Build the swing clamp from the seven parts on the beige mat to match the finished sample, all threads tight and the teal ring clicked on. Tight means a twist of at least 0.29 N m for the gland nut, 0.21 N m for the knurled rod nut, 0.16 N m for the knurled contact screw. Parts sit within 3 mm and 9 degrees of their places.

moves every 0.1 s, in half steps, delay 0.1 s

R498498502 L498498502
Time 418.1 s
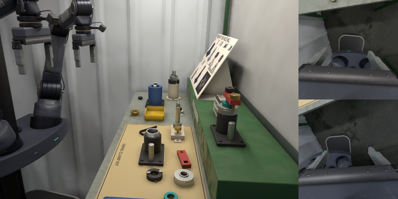C518 R412538440500600500470500404110e341511440 L431546516500600500471500404110e385508575

B503498502
B512494507
R500500498 L500500498 B525489514
B537484521
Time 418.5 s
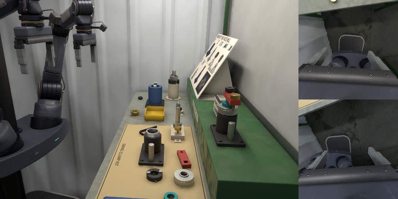C518 R416537439500600500472500404110e343511438 L433546515500600500472500404110e386508574

B546480526
B553476530
B556475532
B558475533
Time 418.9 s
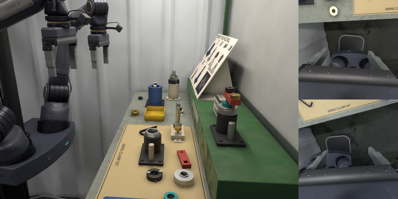C518 R436538432500600500478500402110e365511426 L449546509500600500479500402110e398508564

B557476533
L500500502 B552478529
B544481525
B533485519
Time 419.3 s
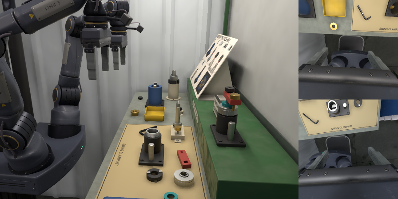C518 R468538424500600500489500401110e394511413 L472547502500600500489500401110e413508554

B521490512
hold
hold
hold
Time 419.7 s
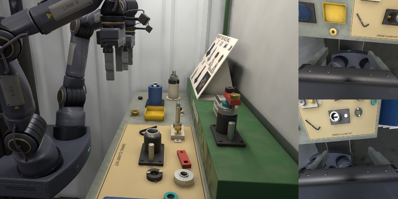C518 R476538423500600500492500400110e406511408 L478546501500600500492500400110e420508550

hold
hold
hold
hold
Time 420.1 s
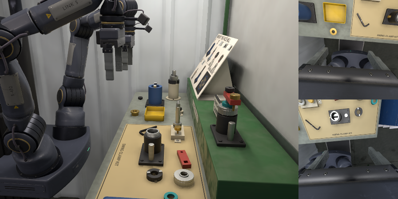C518 R476538423500600500492500400110e406511408 L478546501500600500492500400110e420508550

hold
R498496502 L498496502
R498486502e502486500 L498486500e500486500
R498470502e500470500 L498472500e500470500
R498456500e502458500 L498456500e500458500
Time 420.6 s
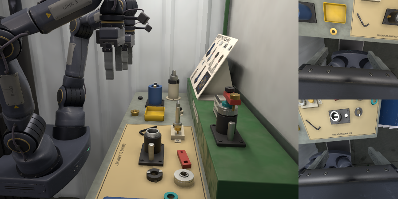C518 R476537423500600500492500400110e406510408 L478545501500600500492500400110e420507549

R498448500e504458500 L498448502e502458498
R498446500e506458501 L498446502e502458496
R498452502e504458500 L498452502e502458498
R498458502e500458500 L498458502e500458500
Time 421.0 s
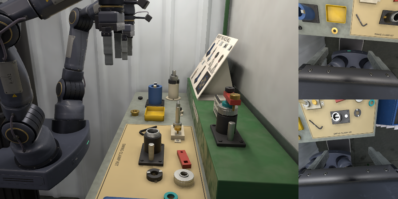C518 R476526423500600500491500400110e407501408 L478535501500600500492500400110e420498549

R498460502e500458500 L498460502e500458500
R498458502e500458500 L498458500e500458498
R498456502e502458500 L498456500e500458498
R498456500e500458500 L498458500e500458500
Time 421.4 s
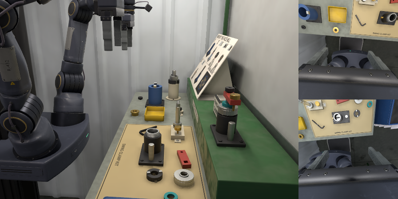C518 R476517423500600500491500400110e407492408 L478526501500600500492500400110e420489549

R498458500e500458500 L498458502e500458500
R498460502e498458500 L498460502e500458502
R498468502e494456499 L496468502e498458504
R496484502e494472499 L496484502e498472504
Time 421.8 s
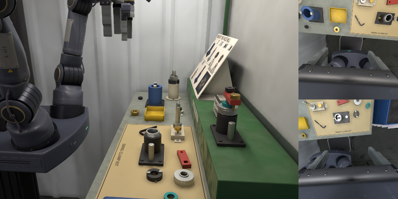C518 R476508423500600500492500400110e407483408 L478517501500600500492500400110e420480549

R496496502
hold
hold
hold
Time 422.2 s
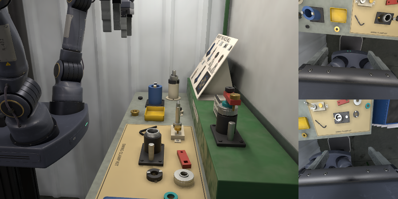C518 R476507423500600500491500400110e406480408 L478515501500600500492500400110e420477550

R501502494 L504504498
R506508485500502500496 L511512493500500500492
R515518472500504500500 L524526489
R523526460500506500492 L534538486500500500484
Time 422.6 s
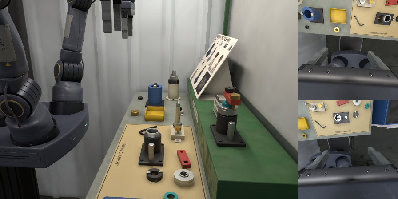C518 R477508421500600500491500400110e406480408 L480517501500600500492500400110e421477549

R528536447500508500500 L545552479
R534542438500508500488 L553560474500500500489
R539546430500508500500 L560568473
R541548428498510498495 L562570473500500498491
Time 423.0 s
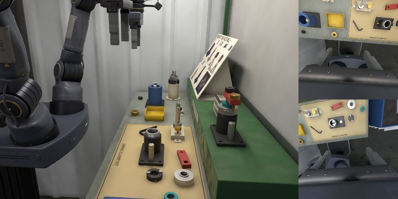C518 R483515411499600501486500401098e409481406 L489527496500600500492500400084e428478543

R541550426498510498500 L562572473
R539548426498510500496 L562570473498500500491
R541550426500510500500 L562570471498500500500
R541550428500510498496 L564570471500500498490
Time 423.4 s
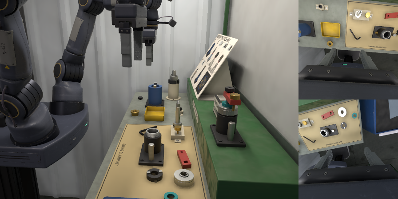C518 R492526395499600500479500402089e416483404 L503543490499600500492500400066e439482535

R539546430498510498500 L562568471500500498500
R536544434498510500497 L562570473498500498492
R533538445500508500500 L559568475
R525530457500506500500 L557564475500500500494
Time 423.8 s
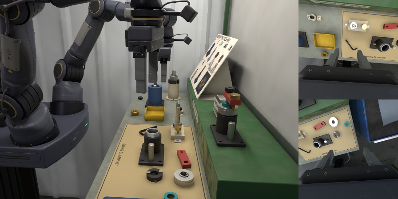C518 R500535381500600500473500404082e426489400 L515556484500600501492501400050e451490526

R516520468498504498500 L549556478500500500500
R508512481 L538544482
R503502494 L525528491
L515518496
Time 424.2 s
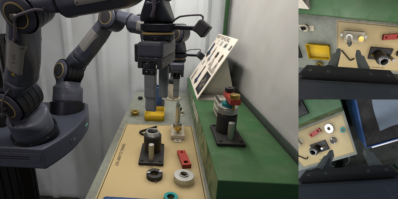C518 R506542372500600500469500405082e431493397 L527569479499600501492500400042e461500519

L506508499
hold
R496498502
hold
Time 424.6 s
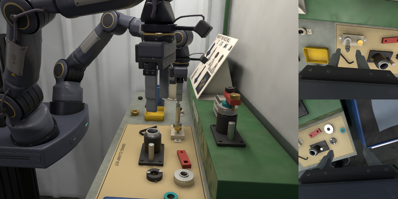C518 R506542371500600500469500405082e432493397 L530573477500600500492500400042e463502517

hold
hold
R497496506 L498496504
hold
hold
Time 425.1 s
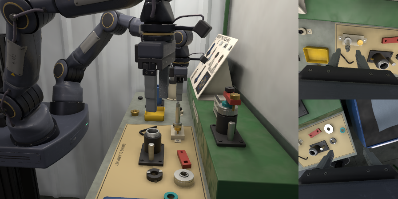C518 R506542372500600500469500405082e432493397 L530573478500600500492500400042e463502517

hold
L496502503500488500500
L496506503500476500500
L496512503500460500500
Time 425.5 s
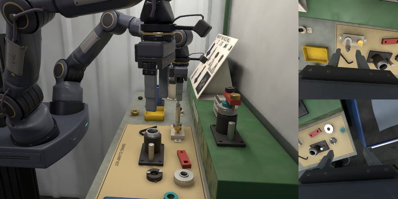C518 R506542372500600500469500405082e431493397 L530573478500600500498500400042e463502517

L498520504500450500500
L498526504500456498500
L498528504500470498500
L498524504
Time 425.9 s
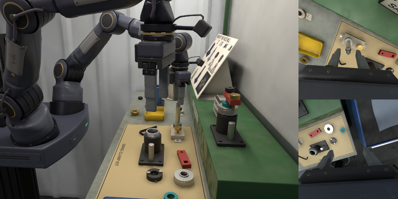C518 R506542372500600500469500405082e431493397 L530578478500600501528500404042e463502516

L498516504500496500500
L498506502
L498500502
hold
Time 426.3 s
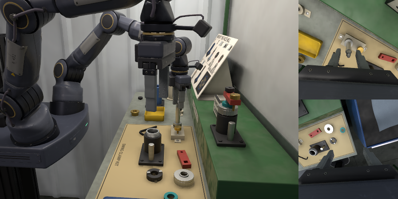C518 R506542372500600500469500405082e431493397 L530581478500600501532501405042e463502515

hold
L498498502498500500460
L498498502498500500460
L498498504500500500460
hold
L498500502500500500460
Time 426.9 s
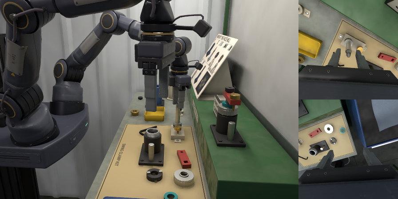C518 R506542372500600500469500405082e431493397 L529581478500600500532500405040e463502515

hold
hold
hold
L498494502
L498484502
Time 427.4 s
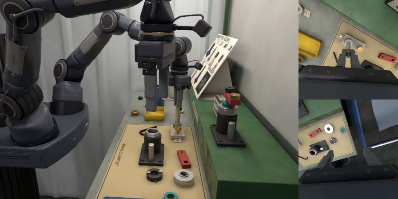C518 R506542372500600500469500405082e431493397 L530581478500600500532500405012e463502515

L498468500
L495452495500502500500
L486440484500506500500
L478436469500508498500
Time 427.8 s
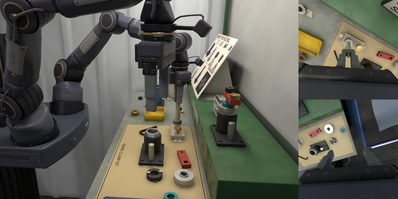C518 R506542372500600500469500405082e431493397 L529577478500600500532500405012e462501515

L467442454498512498500
L459452437498518500500
L450460426500522500500
L447468419500524500500
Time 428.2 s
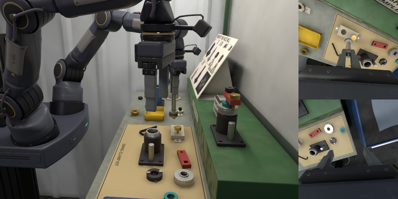C518 R506542372500600500469500405082e431493397 L523564468500600500523500403012e458499512

L445470417500524500500
R498496504 L443472417500524500500
L447476423498522500500
L454488432498520500500
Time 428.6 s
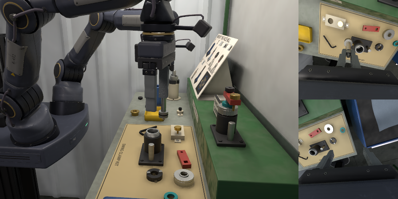C518 R506542372500600500469500405082e431493397 L512558450500600501505501400012e454500503

L464500447500514500500
L473508460500510500500
L483512478500506500500
L491514493498504500500
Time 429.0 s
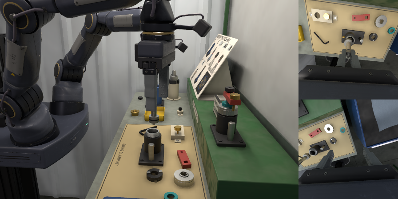C518 R506542372500600500469500405082e432493398 L504558438500600500494500400012e452502496

L496510502
hold
hold
hold
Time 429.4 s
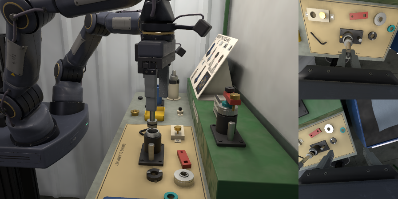C518 R506542372500600500469500405082e432493398 L503561436500600500492500400012e451502496

L498498502
L500500502
L500504504
L500506504502500500500
L498506504
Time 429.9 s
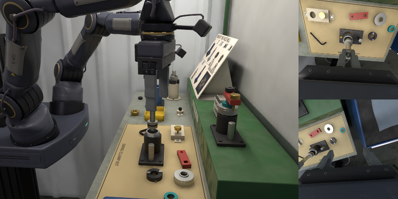C518 R506542372500600500469500405082e431493398 L504562436500600500492500400012e452502496

L498508502500500500500
L498508502
L498508504
L498508504
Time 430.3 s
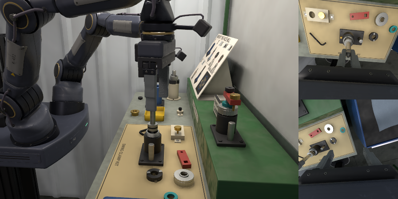C518 R506542372500600500469500405082e431493398 L504564436500600500492500400012e452503495

L498508504
L498508502
L498508502
L498508502
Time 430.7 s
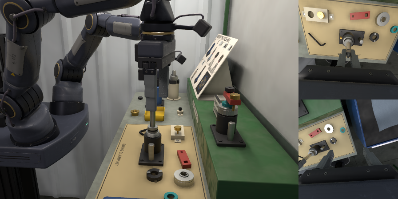C518 R506542372500600500469500405082e431493398 L504567436500600500492500400012e452503496

L498508504
L498508504
L498508502
L498508502
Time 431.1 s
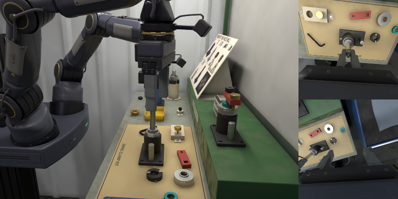C518 R506542372500600500469500405082e431493398 L504569436500600500492500400012e452503496

L498510504
L498508504
L498508502
L498508502
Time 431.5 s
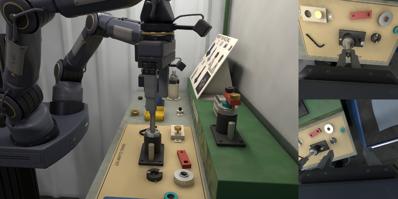C518 R506542372500600500469500405082e431493398 L504572436500600500492500400012e453503495

L498508504
L498508504
L498508502
L498508502
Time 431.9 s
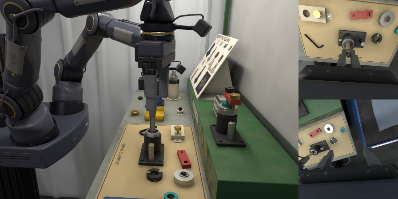C518 R506542372500600500469500405082e431493398 L504574436500600500492500400012e453504495

L498508502
L498506504
L498508504
L498508504
